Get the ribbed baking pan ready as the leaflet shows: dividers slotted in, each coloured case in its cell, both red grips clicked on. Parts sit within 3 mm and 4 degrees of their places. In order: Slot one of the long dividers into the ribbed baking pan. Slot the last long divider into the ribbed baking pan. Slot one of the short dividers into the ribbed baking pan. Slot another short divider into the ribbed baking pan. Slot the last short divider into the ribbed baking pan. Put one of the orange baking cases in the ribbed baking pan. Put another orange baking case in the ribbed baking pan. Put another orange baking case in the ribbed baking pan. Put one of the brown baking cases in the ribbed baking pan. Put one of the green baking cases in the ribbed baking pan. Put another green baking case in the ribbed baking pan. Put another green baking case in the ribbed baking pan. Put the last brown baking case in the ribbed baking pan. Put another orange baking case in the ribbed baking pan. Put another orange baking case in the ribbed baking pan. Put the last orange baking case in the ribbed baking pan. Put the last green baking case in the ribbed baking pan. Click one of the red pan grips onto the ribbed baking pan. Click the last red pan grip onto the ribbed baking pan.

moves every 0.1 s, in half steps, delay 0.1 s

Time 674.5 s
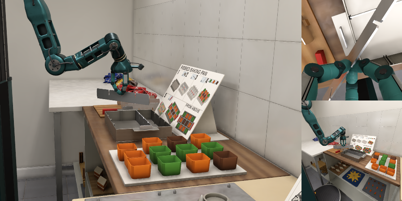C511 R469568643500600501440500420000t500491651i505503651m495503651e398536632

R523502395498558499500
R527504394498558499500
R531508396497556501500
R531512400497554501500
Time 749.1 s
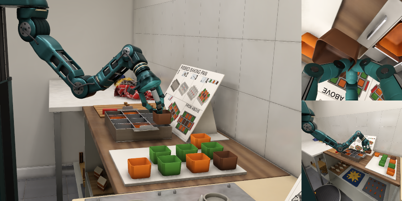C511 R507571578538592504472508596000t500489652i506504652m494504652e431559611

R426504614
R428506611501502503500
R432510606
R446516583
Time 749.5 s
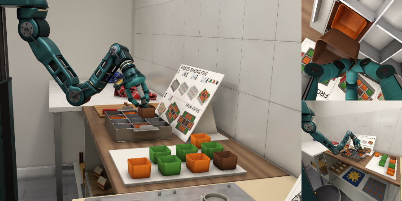C511 R494571598538592503473508596000t500489652i506504652m494504652e424567621

R462518560
R480514533
hold
Rm511492493
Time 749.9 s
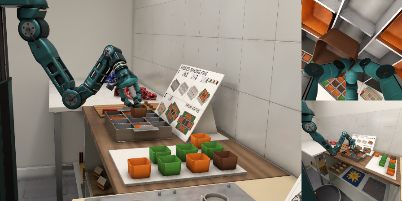C511 R487574609538593504473507596000t500489652i506504652m494504652e418572628

hold
R500502500t500512494i488494493m511492493
R498508499500502500500m511492493
R498514499500504500500i488494493m511492493
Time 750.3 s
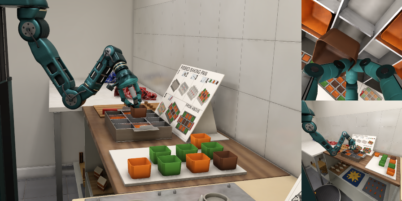C511 R487575609537593504473507596000t500489652i506504652m494504652e418572628

R499522497501504498500i488494493m511492492
R500530500i488494493m511492492
R500536500i488494493m511492493
R500536500i488494493m511492493
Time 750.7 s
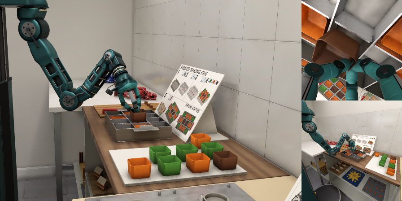C511 R487581608538592503475507597000t500489652i506504652m494504652e414574629

R498526499i488494493m510492493
Ri488494493m511492493
Ri488494493m511492493
Rt499512494i488494493m511492493
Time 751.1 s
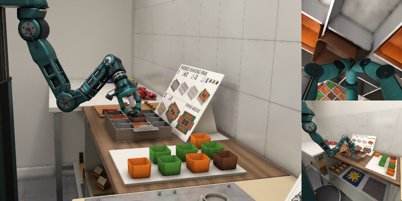C511 R487584608538592503475507597001t500489652i507504652m494504652e411575629

Rt499510495i490495494m509493494
Rt500504498i496498498m504497498
Rt500499500i501500500m499500500
Rt500499500
Rt500499500i501501500m498501500
Rt500499500i502501500m498501500
Rt500498500i503502500m497502500
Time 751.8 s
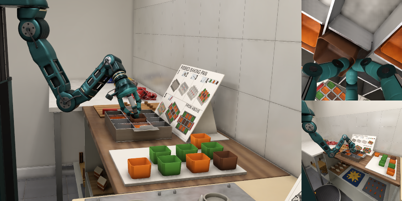C511 R487584608538592503475507597004t500486653i508505652m492504652e411575629

Rt500498499
hold
Rt500500499i502501500m498501500
Rt500501500m498501500
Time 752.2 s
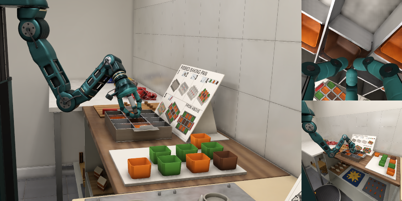C511 R487584608538592503475507597010t500484652i511506652m489506652e411575629

R500496500
R500490500i501501500
R500482500
R500478500499500502500
